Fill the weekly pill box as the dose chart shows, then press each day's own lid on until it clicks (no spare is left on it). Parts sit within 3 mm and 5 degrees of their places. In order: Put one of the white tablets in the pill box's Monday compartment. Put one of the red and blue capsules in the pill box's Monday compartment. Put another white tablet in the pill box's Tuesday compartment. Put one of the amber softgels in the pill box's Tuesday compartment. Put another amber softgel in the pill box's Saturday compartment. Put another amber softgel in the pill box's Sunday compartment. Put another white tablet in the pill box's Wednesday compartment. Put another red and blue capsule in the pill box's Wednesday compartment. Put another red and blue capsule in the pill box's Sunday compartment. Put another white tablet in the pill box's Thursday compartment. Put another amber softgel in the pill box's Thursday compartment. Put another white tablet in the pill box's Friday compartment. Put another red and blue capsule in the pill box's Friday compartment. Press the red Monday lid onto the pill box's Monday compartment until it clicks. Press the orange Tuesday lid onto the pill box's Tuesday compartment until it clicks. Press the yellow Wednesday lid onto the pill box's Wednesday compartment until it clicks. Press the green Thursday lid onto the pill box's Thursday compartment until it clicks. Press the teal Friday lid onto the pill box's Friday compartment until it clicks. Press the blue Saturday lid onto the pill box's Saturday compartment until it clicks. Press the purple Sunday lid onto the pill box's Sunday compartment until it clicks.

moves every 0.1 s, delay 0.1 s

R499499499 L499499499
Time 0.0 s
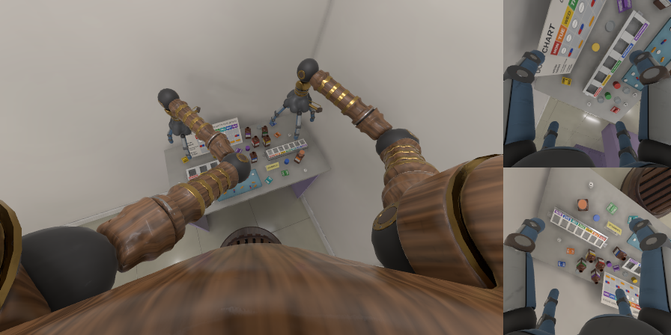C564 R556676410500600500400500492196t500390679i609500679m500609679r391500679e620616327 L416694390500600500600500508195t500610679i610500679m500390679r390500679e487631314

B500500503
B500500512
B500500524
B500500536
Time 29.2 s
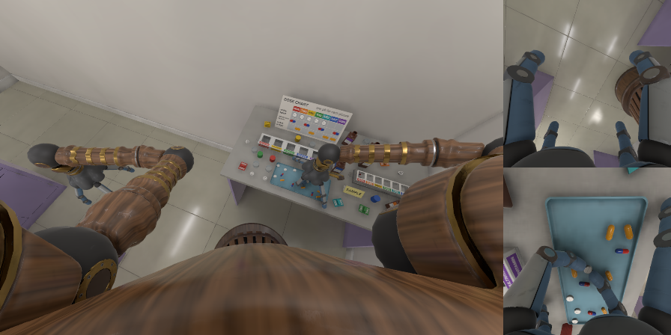C563 R575708334500600499408500460014t500484662i646500658m500517663r354500658e659586300 L332692322500600500567500574195t500610679i610500679m500390679r390500679e434636324

R500501499t500500499m500499499
Rt500501498i496500503m500497497r503500503
Ri493500506r505500505
R500498499t500502500i493500506m500497499r506500505
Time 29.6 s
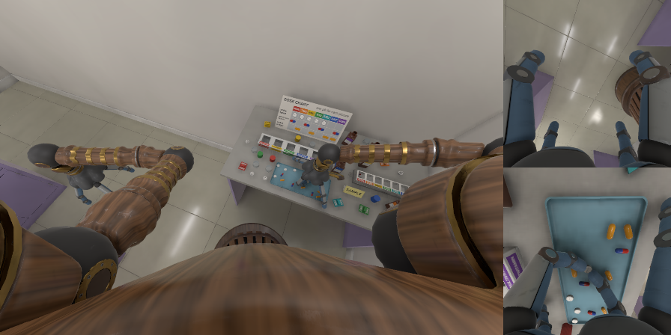C563 R575708334500600499408500460011t500485662i645500658m500516662r355500658e659586300 L332692322500600500567500574195t500610679i610500679m500390679r390500679e434636324

R500493499t500502500i494500505
R500487499i493500505r502500501
R499481499i494500504r499500499
R500480499t500502499i495500503
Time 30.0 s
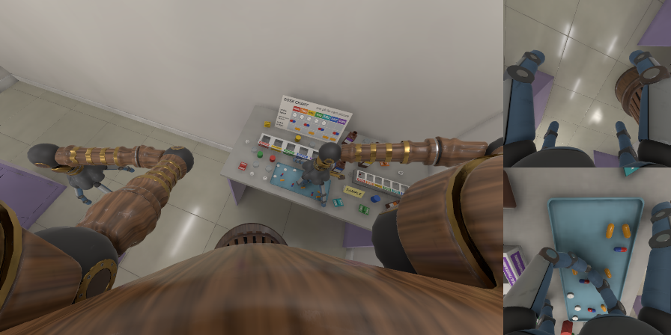C563 R575706333500600500408500460010t500486663i637500665m500515662r364500666e659584299 L332691322500600500567500574195t500610679i610500679m500390679r390500679e434636324

R500482499
R499488499r496500497
R499494499m500497498
hold
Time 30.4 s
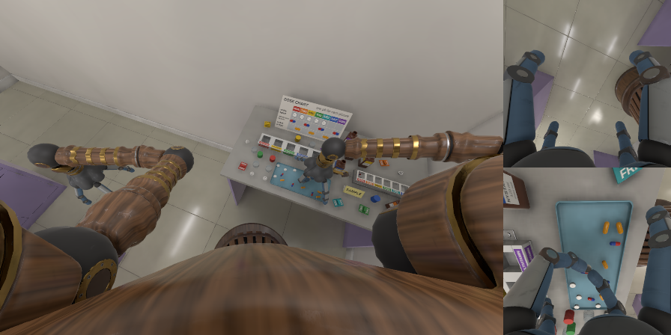C563 R575698334500600500408500460009t500486663i632500668m500515663r366500667e660579299 L332691322500600500567500574195t500610679i610500679m500390679r390500679e434636324

hold
hold
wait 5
R507493498500504500500
R515486497500509500500
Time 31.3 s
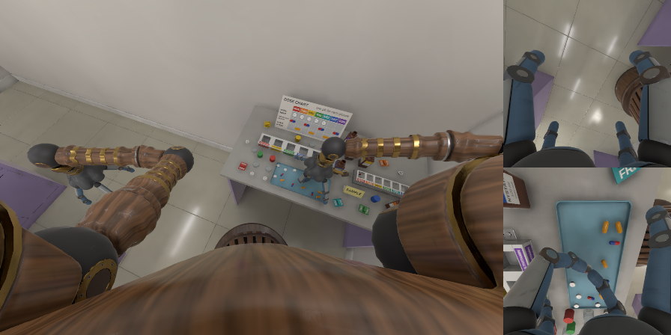C563 R575698333500600499408500460009t500486663i632500668m500515663r363500666e660579299 L332691322500600500567500574195t500610679i610500679m500390679r390500679e434636324

R527480495500517500500
R538476493500523500500
R543473492500527500500
R545472492500529500500
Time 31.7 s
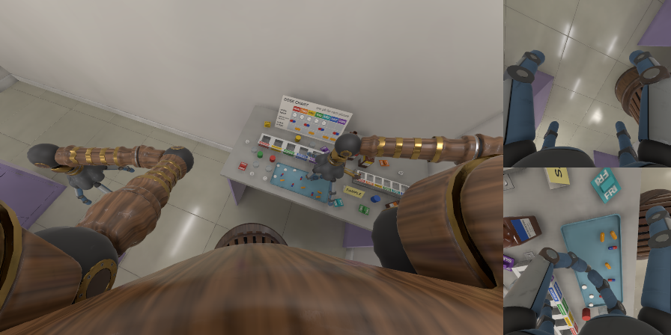C563 R586690332500600499401500483009t500486663i632500668m500515663r363500666e667572285 L332691321500600500567500574195t500610679i610500679m500390679r390500679e434636324

R545473493500531499500
R546475494500533499500e508480453
R549483495500537500500e505487455
R550492496500540500500
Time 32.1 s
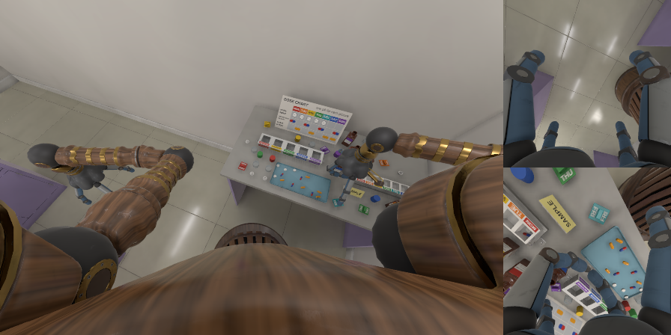C563 R607678329500600500405500530009t500486663i632500668m500515663r363500666e672562263 L331691322500600500567500574195t500610679i610500679m500390679r390500679e434636324

R550497497500542499500
R547498498500543499500e500488480 Le500499500
R543499501500543499500e500483489
R540499503500543499500e499481499
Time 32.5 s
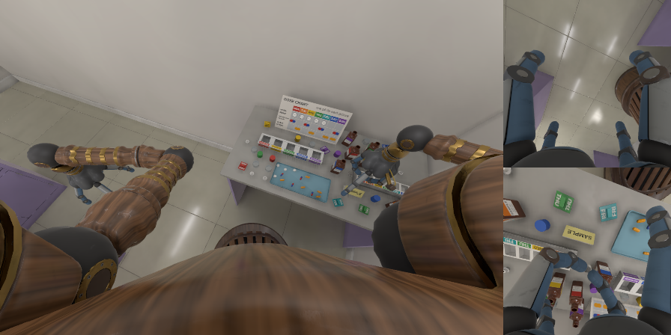C563 R628676329499600500442500581009t500486663i632500668m500515663r363500666e672559246 L331691322500600500567500574195t500610679i610500679m500390679r390500679e434636325

R536500505500543499500e500489498
R533499507500543499500e500502497
R529501507500543499500e500512497
R525505508500541499500e500515500 Le500500500
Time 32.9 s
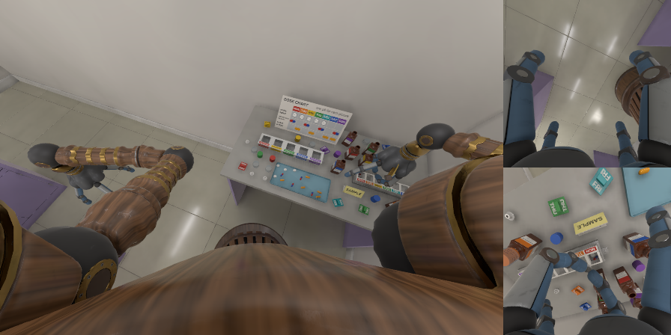C563 R645676331500600499504501600009t500486663i632500668m500515663r363500665e673556244 L331691322500600500567500574195t500610679i610500679m500390679r390500679e434636324

R518521509501535499500e501524505 Le500498499
R513537508501527499500e500532510
R507547505500519500500e499537511
R504544504500513499500e498534510
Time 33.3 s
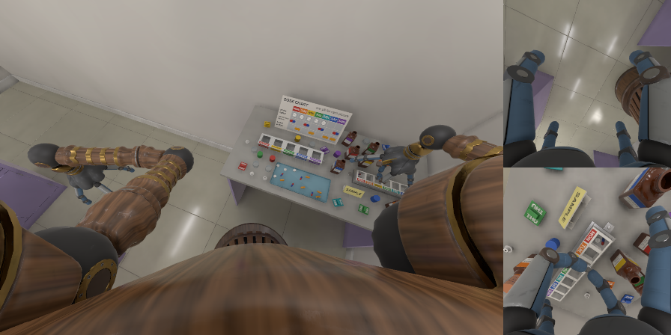C563 R654686335500600499555501583009t500486663i632500668m500515663r363500665e673566245 L331692322500600500567500574195t500610679i610500679m500390679r390500679e434636324

R501534501501507499500e497528509
R500522500501503499500m500498499r499500499
R500509499t500501500m500499500r499500500
R498502498t500499500m500501500
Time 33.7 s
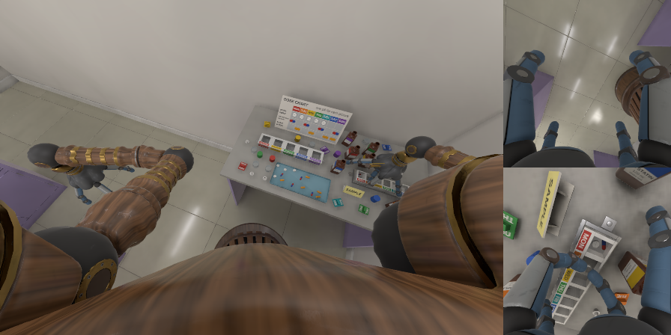C563 R656701336500600499566501575009t500486663i632500668m500515663r363500666e671577248 L331691322500600500567500574195t500610679i610500679m500390679r390500679e433636324

Rt500498500r499500499
R499499499t500497500m500503500
Rt500494500i507500495m500506500r495500497
Ri510500493m500505500r493500495
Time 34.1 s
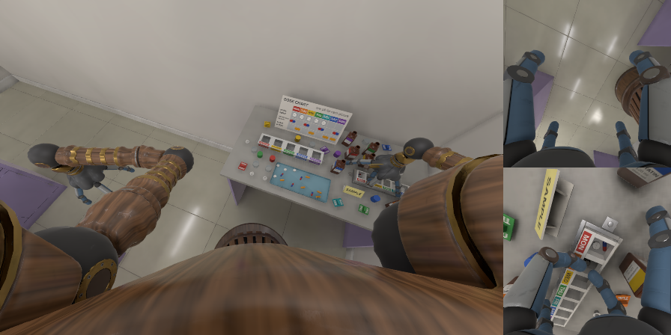C563 R656702336500600500566500575012t500484663i632500668m500516663r363500665e671578248 L331691322500600500567500574195t500610679i610500679m500390679r390500679e434636324

Rt500496500i510500493r494500495
Ri508500494r496500496
Ri505500496r497500497
hold
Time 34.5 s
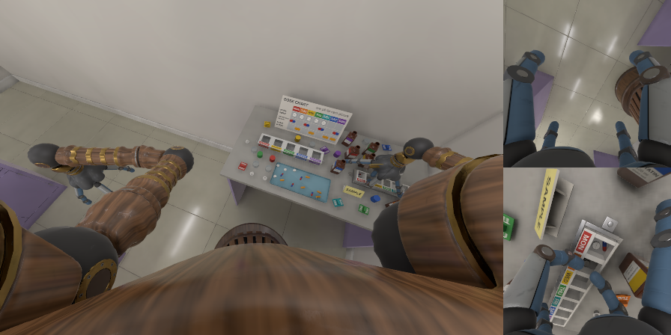C563 R655702336500600500566500575022t500479663i643500660m500521663r356500659e671578248 L331691322500600500567500574195t500610679i610500679m500390679r390500679e434636324

Rr495500496
Ri501500499r497500497
R499497499t500498500m500502500r496500496
R499489499
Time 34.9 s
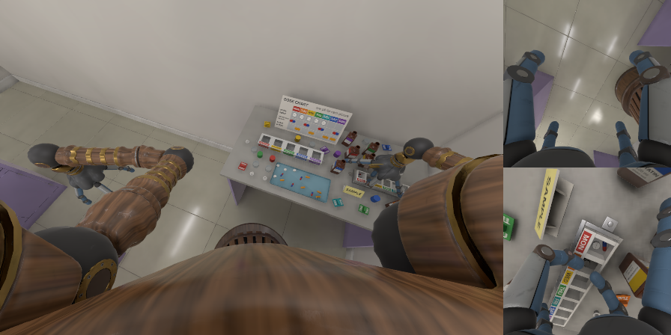C563 R655702336500600500566500575023t500479663i645500658m500521663r356500659e671578248 L331691322500600500567500574195t500610679i610500679m500390679r390500679e434636324

R497479499500499500500m500502500
R493465499500497500500e503476497
R488455498500495500500e503468498
R481453497500492500500
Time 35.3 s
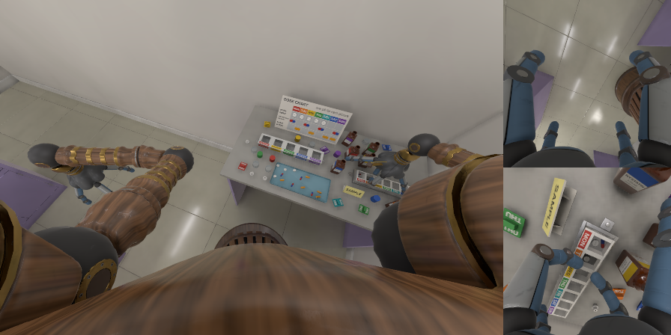C563 R654693336500600500565500576027t500477663i646500658m500523663r354500657e672572246 L331691322500600500567500574195t500610679i610500679m500390679r390500679e433636324

R471459496500488500500
R459475494500483501500
R450490493499478501500e501493515
R446497493499476500500e501496522
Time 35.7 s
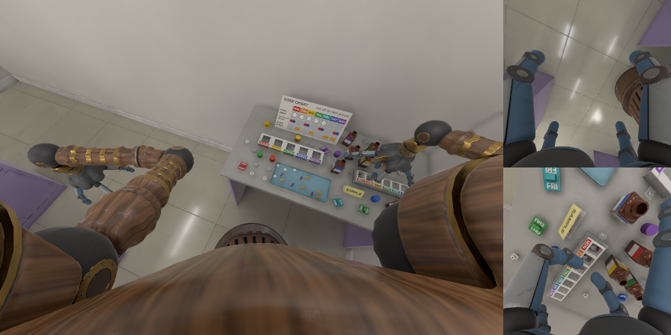C563 R642677335500600500550499587027t500477663i646500658m500523663r354500657e673561246 L331691322500600500567500574195t500610679i610500679m500390679r390500679e434636324

R444498494500476500500e500498527
R444500493500477501500e499501530
R445500492500477501500e498505532
R445502492500476501500
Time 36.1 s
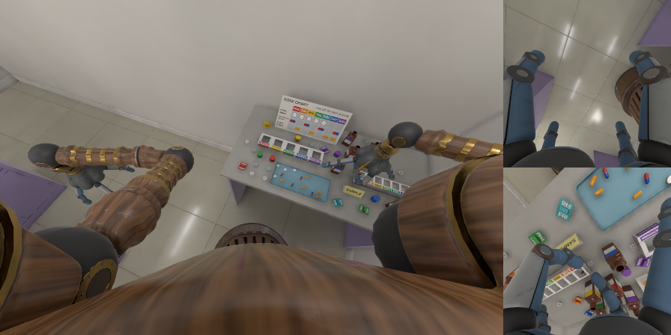C563 R618677332501600500516500599027t500477663i646500658m500523663r354500657e673560256 L331691322500600500567500574195t500610679i610500679m500390679r390500679e434636324

R445503492499476501500
R446504493499477500500
R446506493500477500500e489515550
R447511493500478501500e486519550
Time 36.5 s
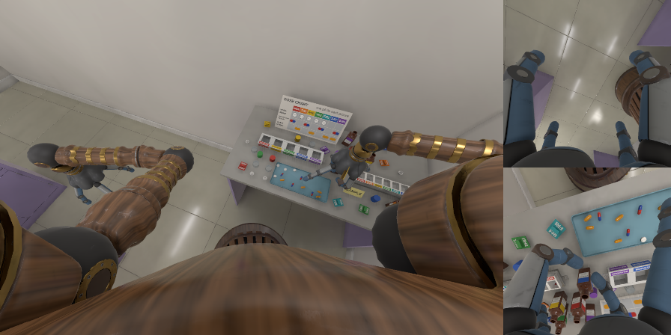C563 R595678329501600500479500598027t500477663i646500658m500523663r354500657e671565273 L331691322500600500567500574195t500610679i610500679m500390679r390500679e434636324

R450516493500479501500e482524550
R457524493500481500500
R466530494500485501500
R480526496500492501500
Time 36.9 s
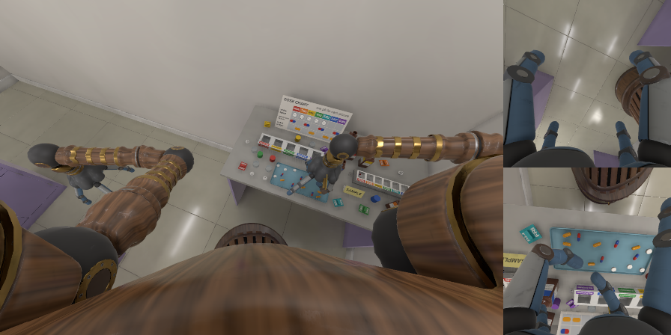C563 R574686326501600500449501586027t500477663i646500658m500523663r354500657e663575294 L332691322500600500567500574195t500610679i610500679m500390679r390500679e434636324

R492518498500497500500
R498510498
hold
R500500500
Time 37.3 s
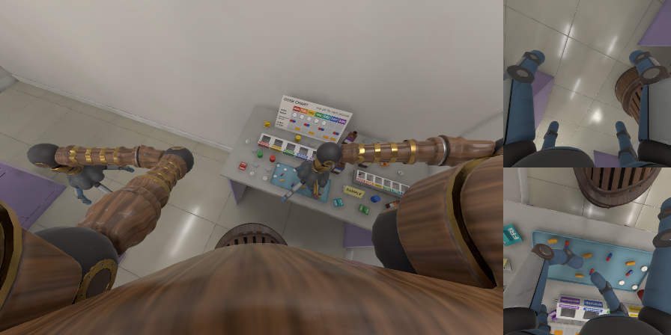C563 R568695325501600500442501582027t500477663i646500658m500523663r354500657e660583299 L332691322500600500567500574195t500610679i610500679m500390679r390500679e434636324

hold
hold
hold
R500509499
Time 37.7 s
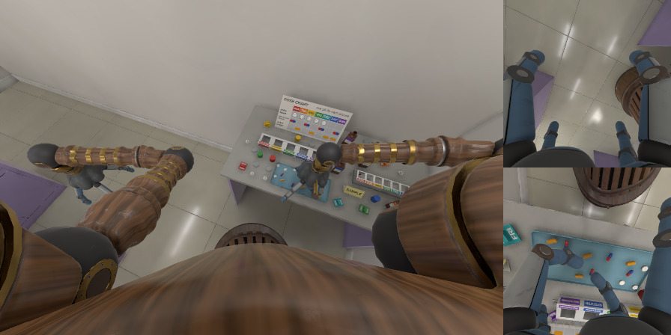C563 R568695326500600500443501582027t500477663i646500658m500523663r354500657e660583299 L332691322500600500567500574195t500610679i610500679m500390679r390500679e434636324

R500519499
R499525499500501500500
R499525499
R500519499
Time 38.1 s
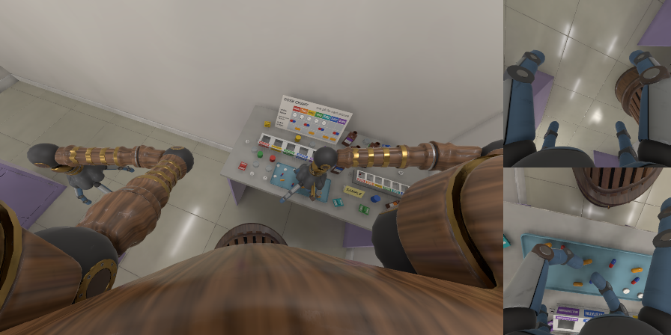C563 R568704326500600499443501582027t500477663i646500658m500523663r354500657e658588299 L332691322500600500567500574195t500610679i610500679m500390679r390500679e434636324

R500511499
R500505499
hold
Rt500503500m500498500
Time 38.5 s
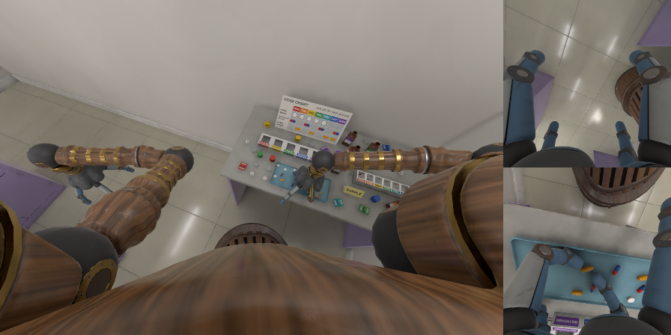C563 R568708326500600500443501582027t500477663i646500658m500523662r354500657e657592298 L332691322500600500567500574195t500610679i610500679m500390679r390500679e434636324

Rt500505500m500496500
hold
Rt500505500m500496500
Rt500505500m500496500
Rt500505500m500496500
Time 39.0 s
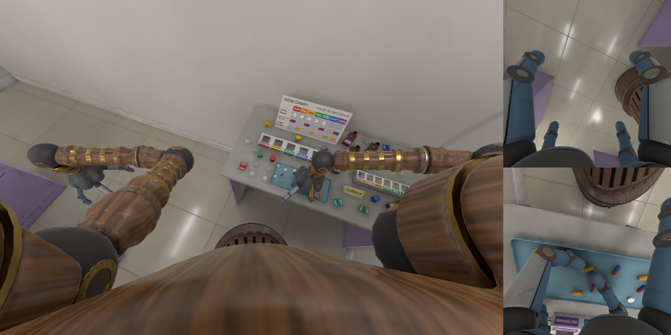C563 R568708326500600500443501582018t500482663i646500658m500520662r354500657e657592298 L332691322500600500567500574195t500610679i610500679m500390679r390500679e434636324

Rt500505500m500496500
Rt500505500m500496500
Rt500504501m500496501
Rt500499500m500500501
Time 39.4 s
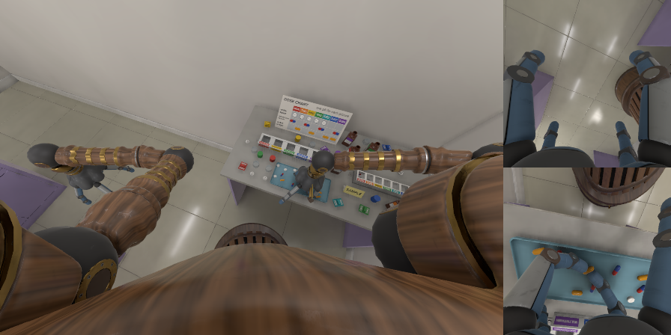C563 R568708326500600500443501582007t500489662i646500658m500515662r354500657e657592298 L332691322500600500567500574195t500610679i610500679m500390679r390500679e434636324

Rt500501499i497500502m500498498r503500503
Rt500501498i493500506r506500505
Rt500503498i492500506m500497498r508500506
Rt500502499i494500505r508500506
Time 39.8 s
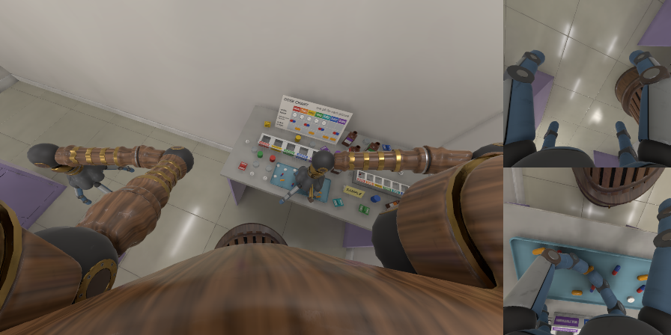C563 R568708326500600500443501582006t500489662i643500660m500515662r356500659e658592298 L332691322500600500567500574195t500610679i610500679m500390679r390500679e434636324

Ri493500505r506500505
R500496499i494500504r504500504e500496503
R500490499r505500504e501492503
R499484499r503500502e502488504
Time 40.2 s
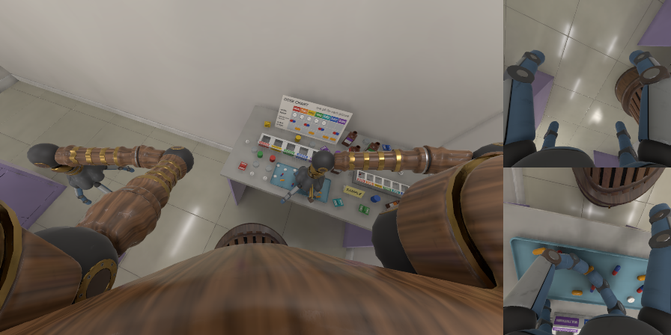C563 R568708326500600500443501582006t500489662i634500666m500514662r364500666e658592298 L332691322500600500567500574195t500610679i610500679m500390679r390500679e434636324

R500480499i499500501r500500499
R500480499r501500500
R500484499
R500491499
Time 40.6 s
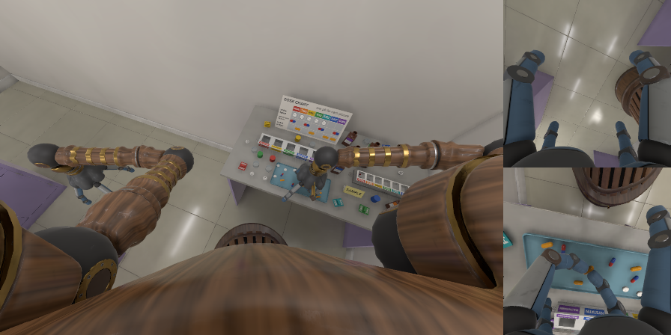C563 R568700326500600500443500582006t500489662i632500668m500514662r367500667e659586299 L332691322500600500567500574195t500610679i610500679m500390679r390500679e434636324

hold
hold
R499500499
hold
hold
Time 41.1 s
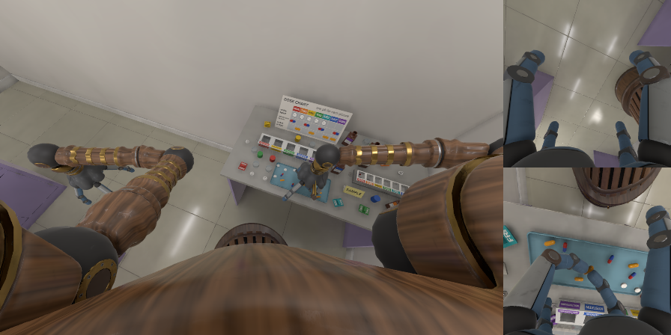C563 R568698326500600500443501582006t500489662i632500668m500514662r368500668e659585299 L332691322500600500567500574195t500610679i610500679m500390679r390500679e434636324

R508495498500502500500
R518490498500505500500
R532488496500508500500
R543487494500511500500
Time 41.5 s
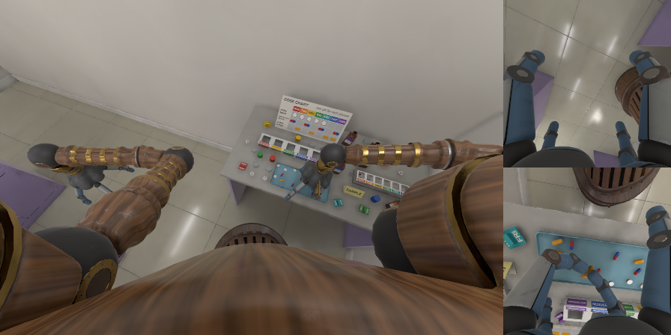C563 R574695325500600499448501585005t500489662i632500668m500514662r368500668e662582295 L332692322500600500567500574195t500610679i610500679m500390679r390500679e434636324

R549486495500514500500
R551486496500515500500e516469455
R551486497500515500500e513468456
R551485499500516500500e509471458
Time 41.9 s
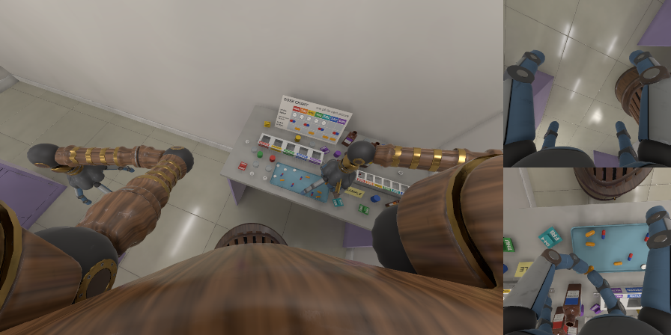C563 R595690324500600499467501594005t500489662i632500668m500514662r368500668e670570276 L331691322500600500567500574195t500610679i610500679m500390679r390500679e434636324

R552486500500517500500e506475461
R552486501500518499500e504477464
R551485503501519499500e501480469
R550486505500520499500e500485475
